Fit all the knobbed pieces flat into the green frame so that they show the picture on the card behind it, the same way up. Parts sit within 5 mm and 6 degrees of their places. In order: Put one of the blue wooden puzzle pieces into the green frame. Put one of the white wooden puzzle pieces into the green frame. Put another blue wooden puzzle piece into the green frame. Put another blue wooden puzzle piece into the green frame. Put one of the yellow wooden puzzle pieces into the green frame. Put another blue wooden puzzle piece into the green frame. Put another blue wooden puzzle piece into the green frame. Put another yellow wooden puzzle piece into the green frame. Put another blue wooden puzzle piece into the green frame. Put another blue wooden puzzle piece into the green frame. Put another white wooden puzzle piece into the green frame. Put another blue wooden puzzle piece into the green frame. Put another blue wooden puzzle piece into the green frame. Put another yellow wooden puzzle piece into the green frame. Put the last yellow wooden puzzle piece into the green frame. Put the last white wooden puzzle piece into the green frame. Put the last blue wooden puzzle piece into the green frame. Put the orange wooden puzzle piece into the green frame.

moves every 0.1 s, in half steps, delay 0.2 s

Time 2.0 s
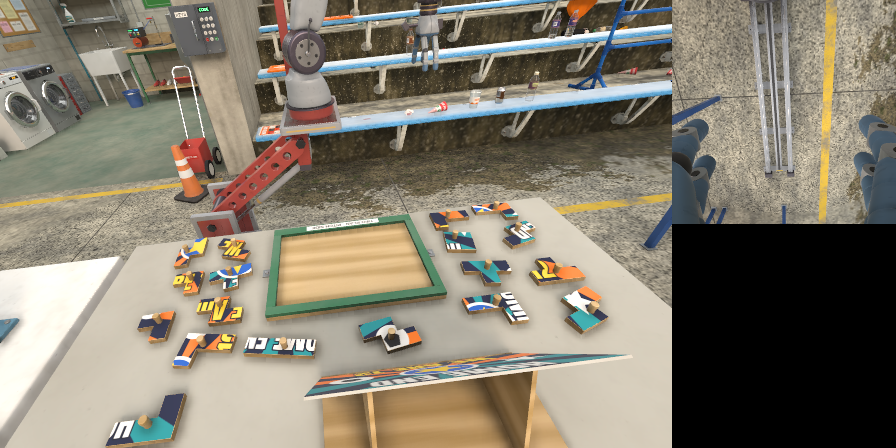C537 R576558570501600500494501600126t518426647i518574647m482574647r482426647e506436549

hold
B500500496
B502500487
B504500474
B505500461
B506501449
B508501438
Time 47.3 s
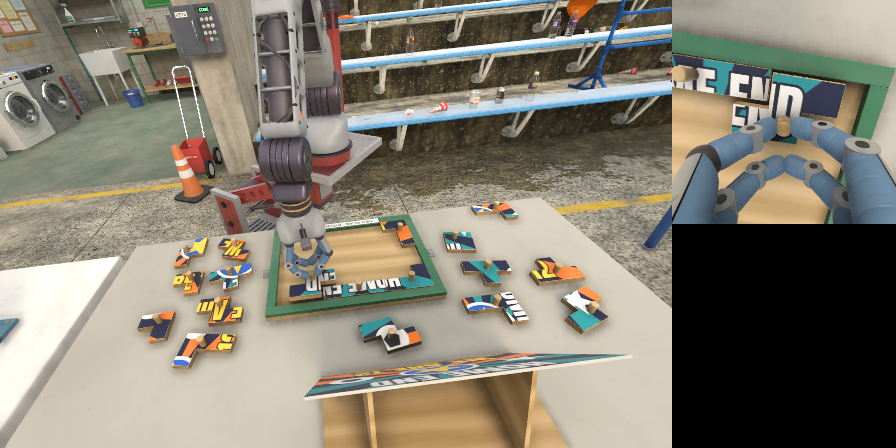C537 R473618373502600496403501474008t519488646i518512646m482506644r482494644e476477429

R499514498
R503510497
R506506493
hold
hold
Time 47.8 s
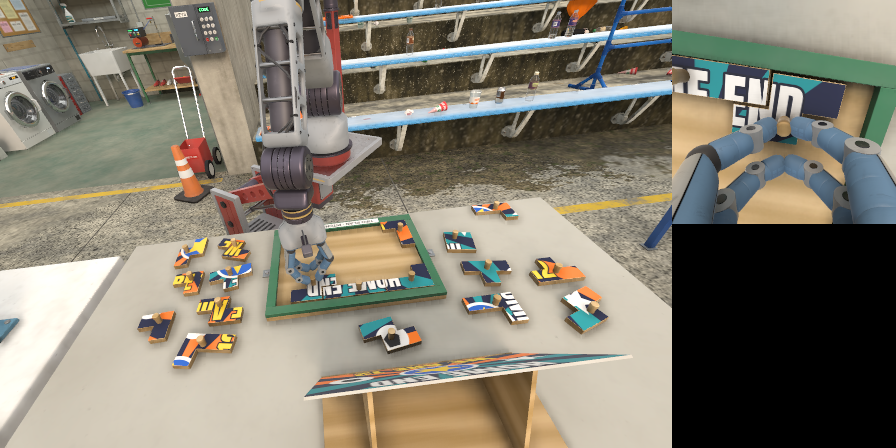C537 R473621372503600496403501474008t519488646i518512646m482506644r482494644e476480426

hold
R500502500t500505498i500493498m500495498r500505498
Rt500501500i500499500m500499500r500501500
Rt500499500i500501500m500501500r500499500
hold
R500498500t500499500i500501500m500501500r500499500
R498490501t500499500m500501500r500499500
R495472504t500495500i500505500m500505500r500495500
R490458506t500491500i500509500m500512501r500488501
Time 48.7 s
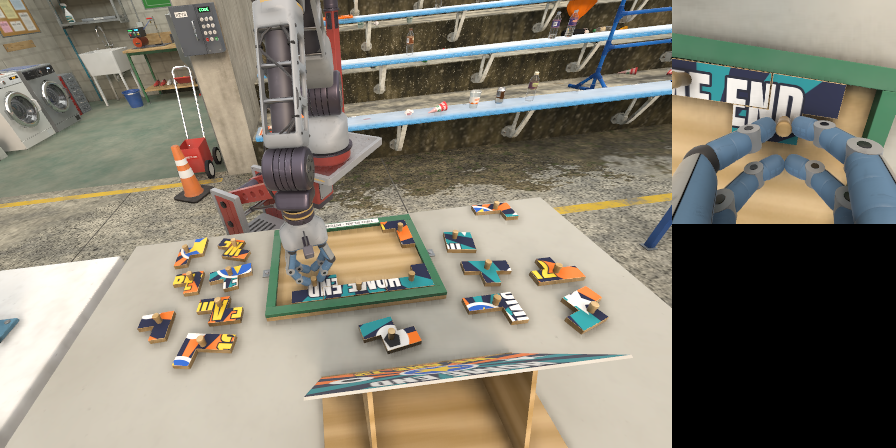C537 R474621372503600496403501474012t519486646i518514646m482507644r482493644e476480426

R476462516t500491500i500510500m500514502r500486502
R463476526502500499500i500506500m500512502r500488502
R447488539503500501500t500497500
R435496546m500504501r500496501
R424500553
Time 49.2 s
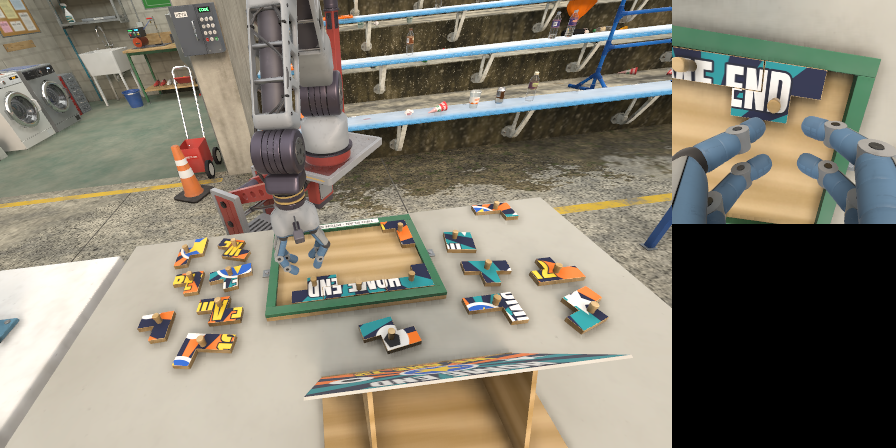C537 R470614374503600496403501474030t519477646i518523646m482519645r482481645e474475432

R421500556503502501500
R420500557
R421500556
R421500556
R421500556503500501500
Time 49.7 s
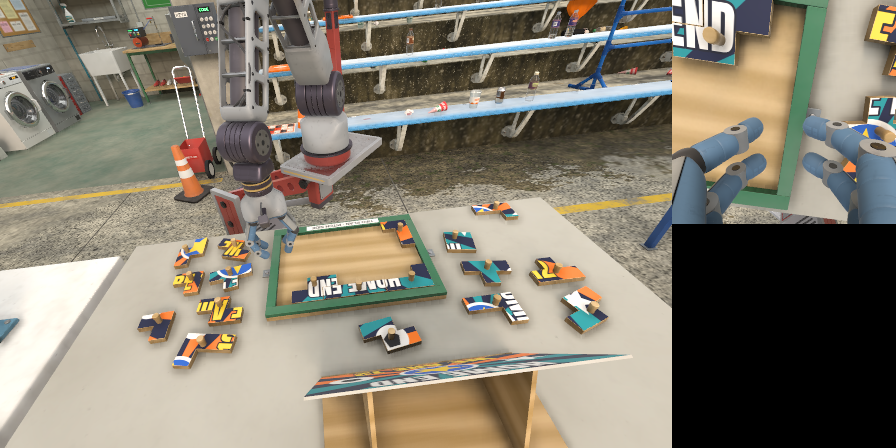C537 R453613387502600497403501475034t519475646i518524646m482525647r482475647e464471439

R420500557503502503500
R421500556
R427500554
R432502550503500501500
R443508541
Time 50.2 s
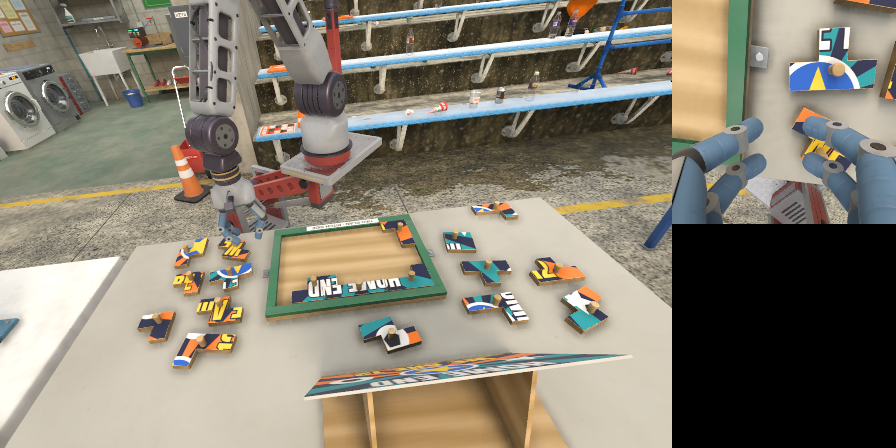C537 R430613403501600499403501476034t519475646i518524646m482525647r482475647e454470446

R456516531
R472524520
R481528512
R492520506501502502500
hold
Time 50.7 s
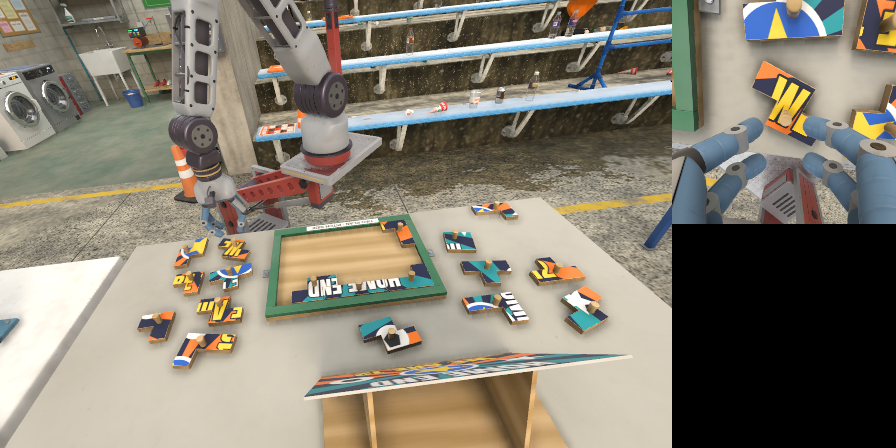C537 R417616413501600500403501476034t519475646i518524646m482525647r482475647e445471449

hold
hold
R503514501t500501500i500499500m500498500r500502500
R507528501500498500500t500505500i500496500m500495500r500505500
R507530501t500508500i500492500m500491500r500509500
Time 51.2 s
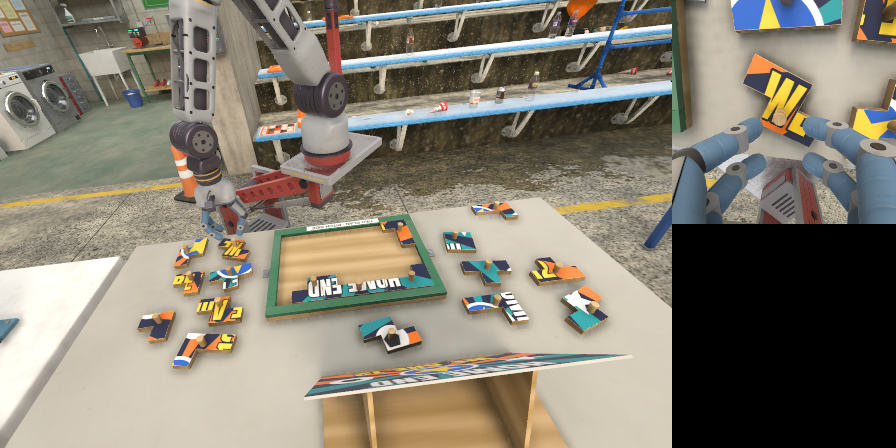C537 R416618414500600500403500477034t519475646i518524646m482525647r482475647e443473448

R502518499t500510500i500490500m500489500r500511500
R500508500t500509500i500490500m500495500r500505500
Rt500504501i500496501m500495500r500505500
R500502500t500501500i500499500m500499499r500501499
Rt500503498i500495497m500493497r500507497
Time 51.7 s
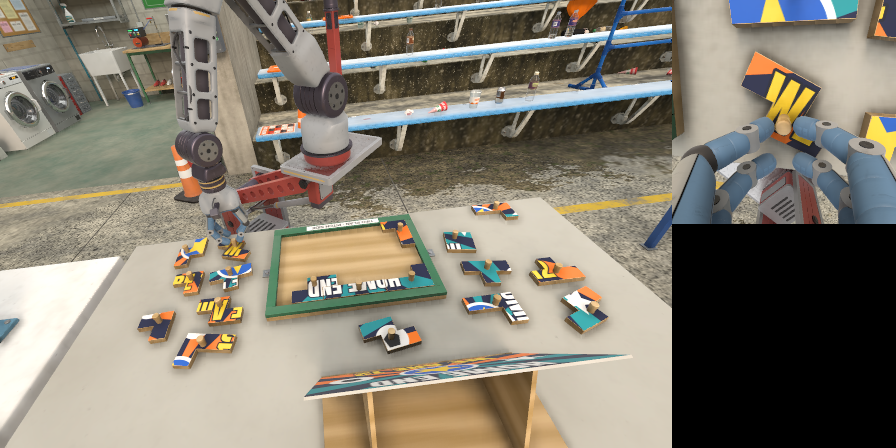C537 R417624414500600500403500476016t519484646i518516646m482515647r482485647e441476445

Rt500508496i500488495m500488495r500512495
Rt500511495i500485493m500485494r500515494
Rt500510496
R500496500t500510496i500485494
R500486500
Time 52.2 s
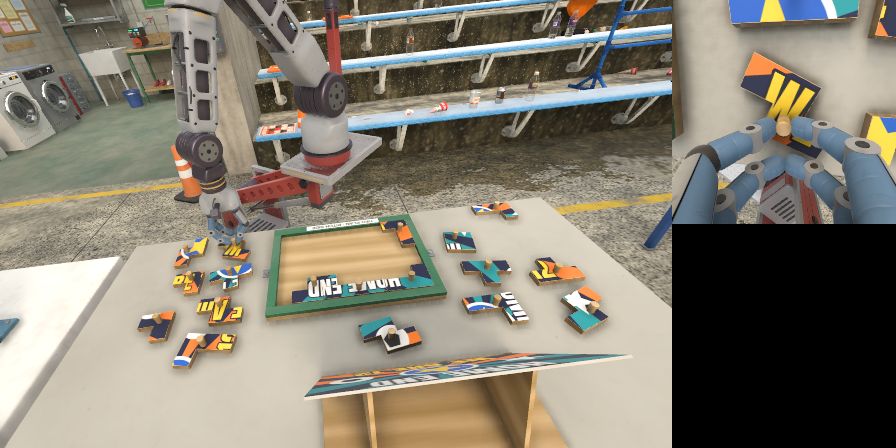C537 R417624414500600500403500476009t519488646i518513646m482506644r482494644e441476445

R500472500
R504454500
R513440499
R530440500500498500500
R548452502500494500500
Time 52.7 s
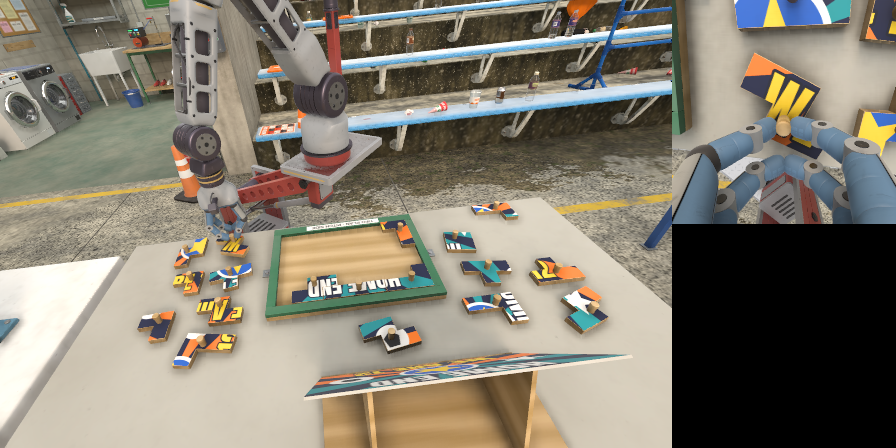C537 R417620414500600500403500476008t519488646i518512646m482506644r482494644e444472448

R569470504500492500500
R581484503500490500500
R592494503499490498500
R597498504499490498500
R599500505499490498500
